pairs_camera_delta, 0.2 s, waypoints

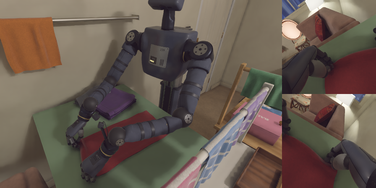R -318 263 747, 4 93 38, -76 27 -59, 0, tips 12 61 115, 20 47 122, 3 50 123, -12 49 122, -28 51 109. L -216 336 634, -19 78 60, 76 -27 59, 0, tips 18 -46 122, 21 -59 126, 4 -51 124, -13 -49 121, -28 -51 110. Base. Camera 1441, 3 -85 -53

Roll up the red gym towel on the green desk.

R: position x=+3 y=-13 z=-5 rotation rx=-3.8 ry=-2.3 rz=+3.4 thumb thumb_x=+7 thumb_y=+12 thumb_z=-7 index index_x=+0 index_y=-11 index_z=-5 middle middle_x=+1 middle_y=-5 middle_z=-3 ring ring_x=+0 ring_y=+1 ring_z=-1 little little_x=+0 little_y=+0 little_z=+0 | L: position x=+3 y=-12 z=-5 rotation rx=-3.9 ry=-2.6 rz=+3.2 thumb thumb_x=-1 thumb_y=-14 thumb_z=-6 index index_x=-1 index_y=+15 index_z=-6 middle middle_x=+0 middle_y=+3 middle_z=-1 ring ring_x=+0 ring_y=+1 ring_z=+0 little little_x=+0 little_y=+0 little_z=+0 | base forward=+0 left=+0 turn_left=+0.0
